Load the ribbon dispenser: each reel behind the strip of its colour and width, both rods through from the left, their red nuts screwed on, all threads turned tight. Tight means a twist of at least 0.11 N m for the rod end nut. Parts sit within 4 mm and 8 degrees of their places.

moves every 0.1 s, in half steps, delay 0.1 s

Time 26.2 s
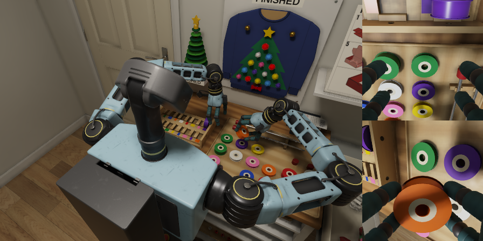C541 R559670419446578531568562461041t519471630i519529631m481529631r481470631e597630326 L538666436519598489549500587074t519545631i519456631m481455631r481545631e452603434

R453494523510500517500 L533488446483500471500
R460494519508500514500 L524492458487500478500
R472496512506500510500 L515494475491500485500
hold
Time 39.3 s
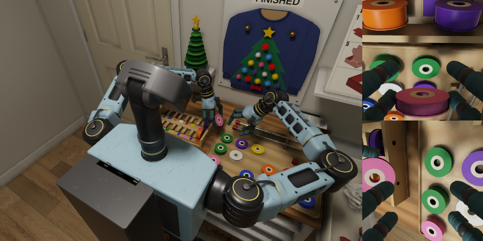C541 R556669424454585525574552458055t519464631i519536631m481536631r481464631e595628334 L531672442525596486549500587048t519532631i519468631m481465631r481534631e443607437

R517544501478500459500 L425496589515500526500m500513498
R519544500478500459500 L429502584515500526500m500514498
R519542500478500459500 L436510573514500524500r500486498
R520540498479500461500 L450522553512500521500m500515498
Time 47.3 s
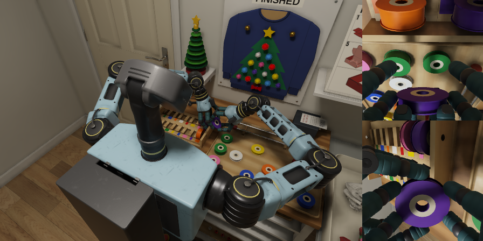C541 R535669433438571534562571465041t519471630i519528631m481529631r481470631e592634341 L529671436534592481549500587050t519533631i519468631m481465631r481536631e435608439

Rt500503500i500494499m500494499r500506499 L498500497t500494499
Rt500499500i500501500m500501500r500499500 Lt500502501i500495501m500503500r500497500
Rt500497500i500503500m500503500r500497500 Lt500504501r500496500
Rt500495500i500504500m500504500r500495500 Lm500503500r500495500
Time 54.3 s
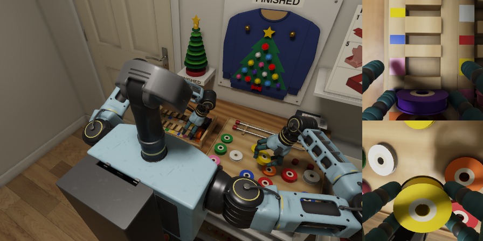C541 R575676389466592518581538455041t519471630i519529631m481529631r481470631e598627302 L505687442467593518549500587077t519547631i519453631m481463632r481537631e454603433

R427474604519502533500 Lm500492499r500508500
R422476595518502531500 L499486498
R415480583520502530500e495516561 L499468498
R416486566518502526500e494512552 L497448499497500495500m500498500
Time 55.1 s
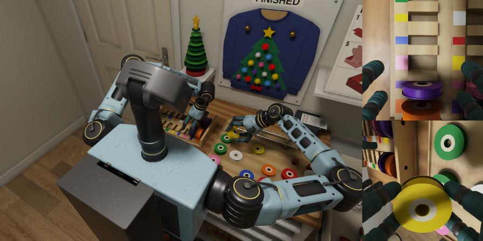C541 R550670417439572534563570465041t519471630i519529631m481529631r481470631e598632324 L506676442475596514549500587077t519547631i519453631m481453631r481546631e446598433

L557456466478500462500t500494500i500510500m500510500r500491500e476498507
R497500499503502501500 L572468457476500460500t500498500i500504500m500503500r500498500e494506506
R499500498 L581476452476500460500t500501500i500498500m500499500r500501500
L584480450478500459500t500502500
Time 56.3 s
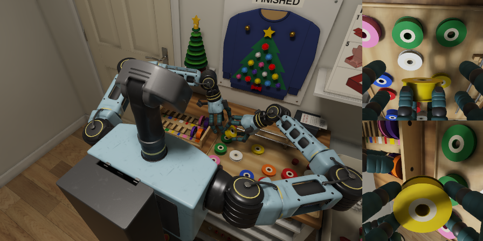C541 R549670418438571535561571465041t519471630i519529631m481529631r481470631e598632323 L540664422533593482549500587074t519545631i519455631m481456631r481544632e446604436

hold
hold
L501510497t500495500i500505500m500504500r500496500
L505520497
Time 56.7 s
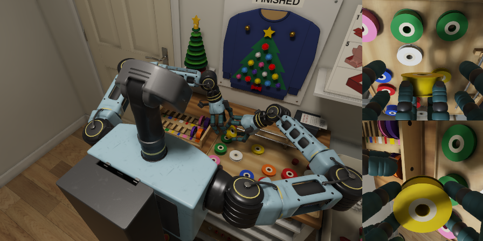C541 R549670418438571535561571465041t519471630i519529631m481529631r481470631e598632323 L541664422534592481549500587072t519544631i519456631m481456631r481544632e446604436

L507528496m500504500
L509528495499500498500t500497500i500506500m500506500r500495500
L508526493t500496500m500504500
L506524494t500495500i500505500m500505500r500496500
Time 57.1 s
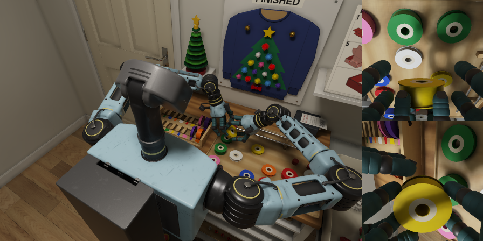C541 R549670418438571535561571465041t519471630i519529631m481529631r481470631e598632323 L543668421534592481549500587062t519539631i519461631m481461631r481539632e448606436

Lt500495500i500505500m500505500r500495500
L501508497t500495500i500505500m500505500
Lt500499500i500501500m500501500r500499500
Rt500509499i501484496m501483496r501517496 Lt500497499i500505499m500506499r500495499
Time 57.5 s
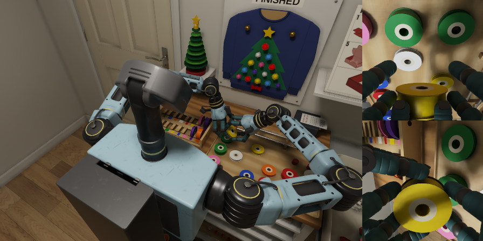C541 R549670418438571535561571465041t519471630i519529631m481529631r481471631e598632323 L543671421534592481549500587051t519533631i519466631m481464631r481535632e449608436

Rt500503500i500494499m500494499r500506499 Lt500495499i500509499m500511499r500490499
Rt500499500i500501500m500501500r500499500 Lt500492499i500513498m500515498r500487498
Rt500497500i500503500m500503500r500497500 Lt500494499i500510498
Rt500495500i500504500m500505500r500495500 Lt500504501i500494501m500504500r500498500
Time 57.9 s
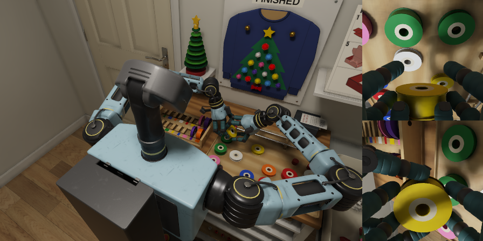C541 R549670418438571535561571465045t519470631i519531631m481531631r481469631e598632323 L544671421534592481549500587035t519527630i519476630m481465631r481534631e449608436

Rt500491500i500509500m500509500r500491500 Lt500506501m500505500r500497500
Rt500493500i500509500r500493500
Ri500505500m500505500r500496500 Lm500506499r500495499
Rm500501500 Lm500507499
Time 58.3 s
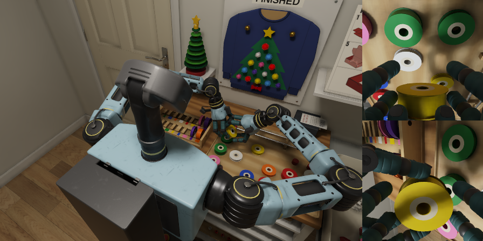C541 R549669418438571535561571465061t519462631i519539631m481539631r481462631e598632323 L544671421534592481549500587047t519532631i519469631m481465631r481535632e449608436

Lr500494499
R499496498t500501500r500501500 Lm500508500r500493499
R509486492t500505500i500493500m500493500r500507500
R520474483t500503500i500497500m500497500r500502500 Lm500509499r500492499
R528472472497500495500t500506500i500491499m500491499r500509499 Lm500509499r500491499
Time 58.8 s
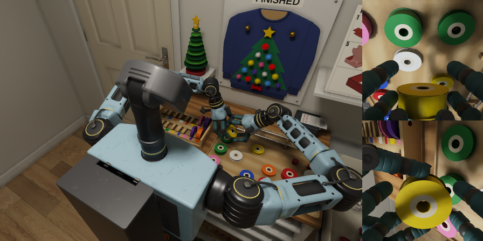C541 R550668417438570535561571465056t519464631i519536631m481536631r481465631e598631322 L544671421534592481549500587048t519532631i519468631m481465632r481535631e449608436

R532478460494500490500t500500501i500500499m500501500r500499500 L496498500501500502500
R535494442489500481500i500501500 L487498513503500505500m500510499r500490499
R539510425485500471500m500503500 L475498529505500509500r500489499
R540520411481498465500 L460496550508500514500m500511498
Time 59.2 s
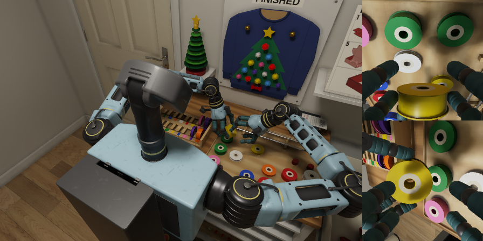C541 R557666408445578532567563462055t519464632i519535631m481535631r481465631e599628315 L542671423532593482549500587048t519532631i519468631m481465632r481535631e449607436

R542526403476498460500 L445496568511500519500r500488499
R542528398475500459500 L433494584514500524500m500512498e484484500
R544530397474500457500 L427494592516500528500r500487498e486484499
R544532397474500457500 L422494600517500529500m500512498e487484498
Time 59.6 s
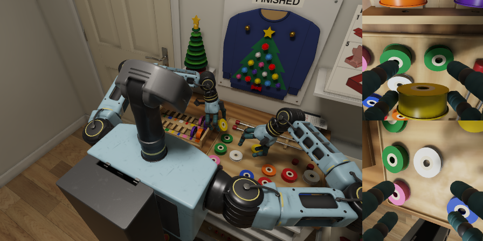C541 R564671393462590522578544456055t519464632i519536631m481536631r481464631e599626307 L534671434522597488549500587048t519532631i519468631m481466631r481535631e446606436

R543534400475500459500 L420494601517500529500m500513498r500486498e490488499
R540540407475500459500 L420496601517500532500e493490497
R536546416476498460500 L420496601517500532500m500514498r500485498
R528550434480498466500 L425502596517500529500r500485497
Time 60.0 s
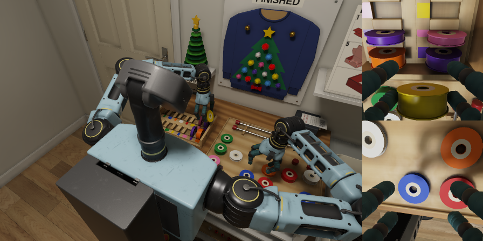C541 R573678375487599508586515451055t519464632i519536631m481536631r481464631e597625296 L519670453503600498549500587048t519532631i519468631m481466631r481535631e443603436

R520548451484500472500 L430508586516500528500m500514497r500484497
R510532471489500481500 L441520565514500524500m500515497
L456528543512500521500r500484497
L472524524m500516497r500483497
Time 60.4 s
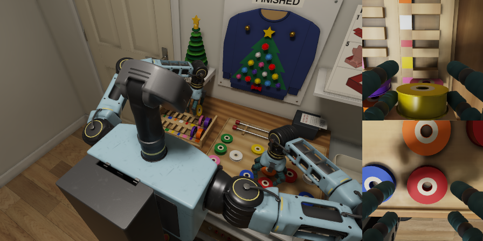C541 R576684369499600501587501451055t519464632i519536631m481536631r481464631e597626295 L509672465490599505549501587048t519532631i519468631m481465631r481534631e443604436

hold
R499500498 L494504501m500517497r500482497
hold
Lm500518496r500482496
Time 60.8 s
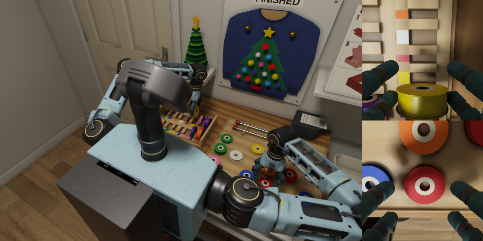C541 R576685368500600500587500451055t519464632i519536631m481536631r481464631e597626295 L507675467486599507549500587048t519532631i519468631m481466631r481534631e444605437

Lr500481496
R500508500 L497506499m500519496
R503524501 L499518498500498500500
R504536500 L499530498r500480496
R503542501 L499536498m500520496
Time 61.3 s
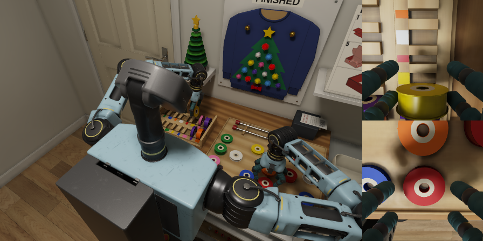C541 R576686369500600500587500451055t519464632i519536631m481536631r481464631e597627295 L507676467486599507549500587048t519532631i519468631m481466631r481534631e444605437

R502542499t500505499i500495500m500495500r500505500 L499536498r500479496
R500540500 L497530499m500521496
R497530499500500500500t500505500i500495500m500495500r500505500 L497522499r500479495
R497518499t500504500i500495500m500495500r500505500 L496514500m500521495r500478495
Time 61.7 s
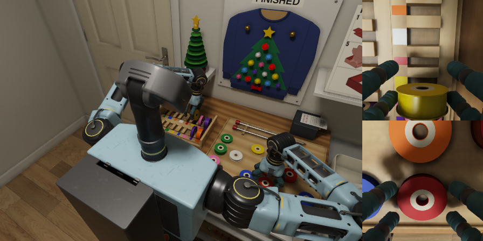C541 R577693369500600500587500451049t519468631i519533631m481533631r481467631e597628295 L507682467486599507548501587048t519532631i519468631m481466631r481534631e445608437

Ri500495499m500495499r500505499 L494508501m500522495
Rt500508498i500486497m500486497r500514497 L489506502
Rt500514496i500478494m500478494r500522494 L491506501501500502500m500523495r500477495
Rt500515496i500477494m500477494r500523494 L497506499504500507500
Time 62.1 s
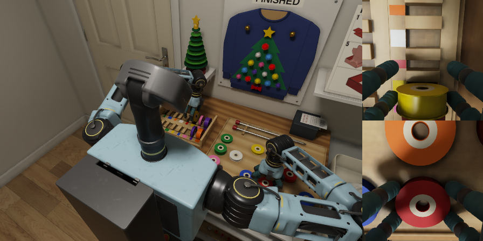C541 R577696369500600500587500451043t519470631i519530631m481530631r481470631e597629296 L506684467486599507548500587048t519532631i519468631m481466631r481534631e445609438

R499494498i500478494 L504508495508500514500
R499482498t499513497 L509510492512500521500m500524495r500476495
R498470501501500502500 L511512491514498524500t500513500i500487500m500511498r500489498
R498464504502500503500 L511512491515500526500t500515500i500485500m500507499r500494499
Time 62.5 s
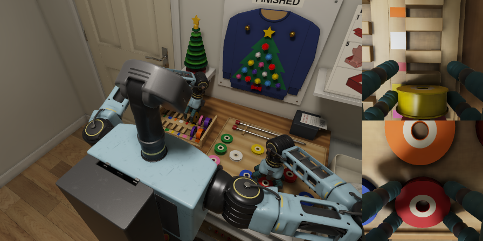C541 R577694369500600500587500451041t519472630i519529631m481529631r481470631e597628295 L507686467478597512548500588049t519533631i519468631m481466631r481534631e451610436

R494460510504500507500 L508510493512500521500m500504500r500496500
R490456518507500512500 L504508495m500502500r500498500
R486456527509500515500 Lm500500501r500500501
R481458535511500519500 Lm500498500r500502500
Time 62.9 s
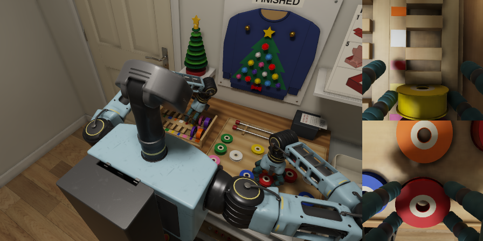C541 R577689370496600502587504451041t519472630i519529631m481530631r481470631e597627295 L508687466467593517548500588076t519546631i519454631m481465631r481535631e457611434

R477462544512500521500 Lm500496500r500504500
R473468553511500522500 Lm500495500r500506500
R470474560512500521500 Lm500492500r500508500
R470476562512500521500 Lm500492500r500508500
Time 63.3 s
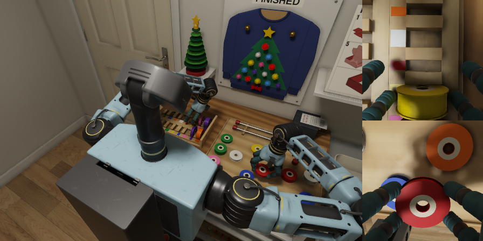C541 R573682377485599509586517452041t519472630i519529631m481530631r481470631e597627298 L508688466467593518548500588077t519547631i519453631m481461632r481539632e457611434

R468478563512500521500e507496547 L497488499
R468478563512500521500 L497468499
R468478563512500521500 L497446499498500497500
R468478563512500521500 L496430498493500488500
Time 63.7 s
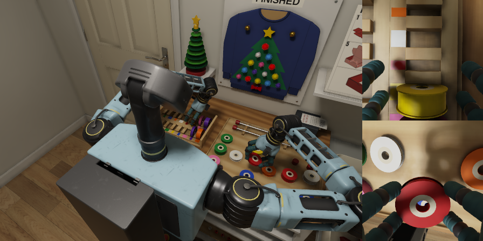C541 R567678390472595515582532454041t519472630i519529631m481530631r481470631e599627307 L508685466467593518548500588077t519547631i519453631m481454632r481546632e457609433

R468478563512500521500 L502426487488500479500
R468478563512500521500 L513428471483500468500e453462507
R466480564512502521500 L528440449480500463500t500498500i500503500m500502500r500498500
R465480563515502521500 L542456426479500461500t500494500i500509500m500508500r500492500
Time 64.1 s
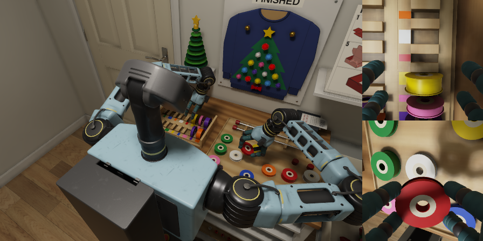C541 R563675400462590521579543456041t519472630i519529631m481530631r481470631e599627313 L510674464477596513548500588077t519547631i519453631m481454632r481547632e451604434

R463482559515500521500 L552470411476500460500t500498500i500503500m500501500r500498500
R460482554514500520500 L559476404476500460500i500499500r500501500
R455484550512500521500 L560480401475500459500t500502500
R449488544511502519500 L559482400475500459500
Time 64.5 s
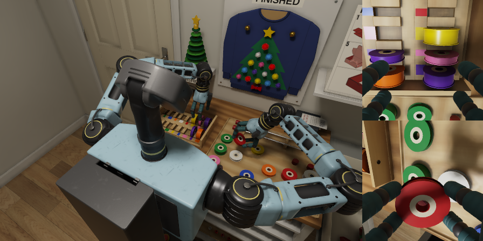C541 R556672410451583527572556460041t519472630i519529631m481530631r481470631e598629320 L518668451499600501549500587070t519544631i519458631m481456632r481543632e444601435

R450490537510500517500 L557482403476500460500
R453492530509500515500 L554482407478500462500
R460492524508500514500 L546486421481502467500
R465494519507500512500 L537490436485502474500
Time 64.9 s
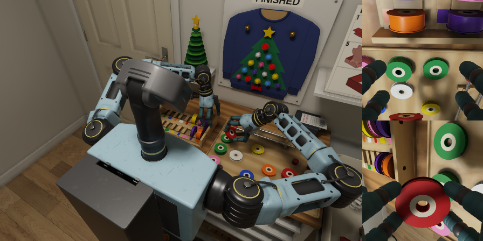C541 R548670417443576532566565463041t519472630i519529631m481530631r481470631e597632325 L529665434522597488549500587073t519545631i519455631m481455632r481545632e441603437

R473496514505502509500 L525492455489500481500
R482498509 L512496474
hold
R496498500501500502500
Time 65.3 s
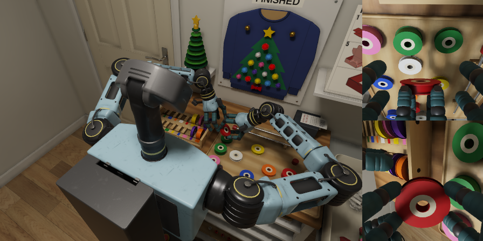C541 R544669420439571534562570465041t519472630i519529631m481530631r481470631e597633327 L535664426533593482549500587073t519545631i519455631m481455632r481545632e440604437

hold
hold
L501510497t500495500i500505500m500503500r500497500
L503522493
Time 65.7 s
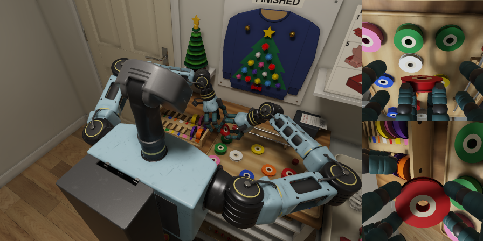C541 R543669421438571535561571465041t519472630i519529631m481530631r481470631e597633327 L535664425534592481549500587073t519545631i519455631m481455632r481545632e440604437

L507528491i500504500
L507528491t500495500i500505500m500509500r500491500
L507526491t500495500i500505500m500511500r500489500
L505524492499500498500t500495500i500505500
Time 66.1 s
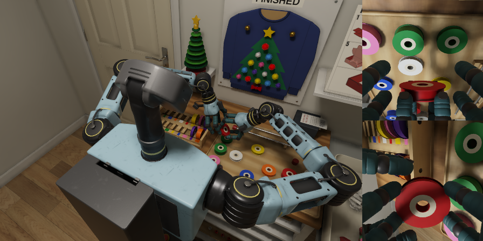C541 R543669421438571535561571465041t519472630i519529631m481530631r481470631e597633327 L536668424534592481549500587061t519538631i519461631m481461632r481539632e442606438

L504516495t500495500i500505500m500505499r500495499
Lt500499500i500501500m500501499r500499499
L499504498t500497500i500505500m500507499r500493499
Rt500509498i500484496m500482496r500517496 Lt500494499i500510498m500512498r500488498e503494498
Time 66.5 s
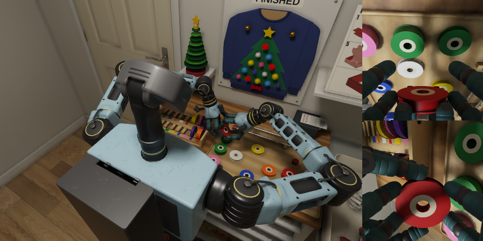C541 R543669421438571535561571465041t519472630i519529631m481530631r481471631e597633327 L537671424534592480549500587053t519534631i519465631m481465631r481536631e442608438

Rt500503499i500494499m500494499r500506499 Lt500492499i500513498m500515498r500485498
Rt500499500i500501500m500501500r500499500 Lr500485498
Rt500497500i500503500m500503500r500497500 Lt500503501i500495501m500502500r500496500
Rt500495500i500504500m500505500r500495500 Lt500505501m500503500
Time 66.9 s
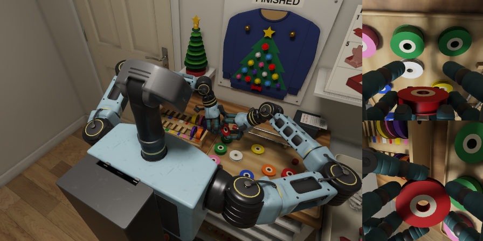C541 R543669421438571535561571465043t519471630i519531631m481531631r481470631e597633327 L537671424535592480549500587035t519527630i519476630m481466631r481535631e442607437

Rt500490500i500508500m500508500r500491500 Lr500495500
Rt500492501i500508500m500508500r500493500 Lr500494500
Ri500505500m500504500 Lm500505500r500493500
Rm500501500 Lm500506500r500493500
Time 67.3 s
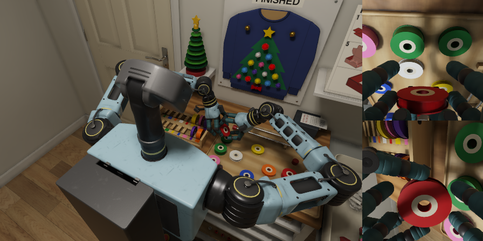C541 R543669421438571535561571465061t519461631i519538631m481539631r481462631e597633327 L537671424534592480549500587047t519532631i519469631m481465631r481535631e443607437

Lm500507500r500492500
R501498497t499498500i500502500m500501500r500498500 Lm500508499r500492499
R509486492
R521474485 Lm500509499r500491499
R533468478500502496500m500501500 Lm500510499
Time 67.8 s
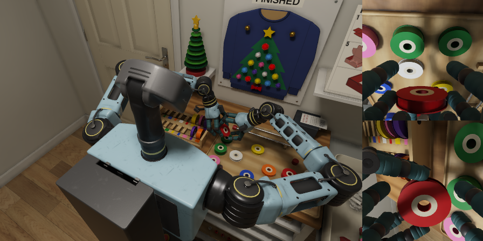C541 R544669420438571535561571465064t518459631i519540631m481540631r481460631e597633327 L537671424534592480549500587047t519532631i519468631m481465632r481534632e443607437

R545474471499508491500 L496498500
R559486463497516483500 L487498513502500503500m500511498r500490498
R573498454493524476500 L473498530504500507500
R582504446492528470500 L457498553506500510500m500512498r500489498
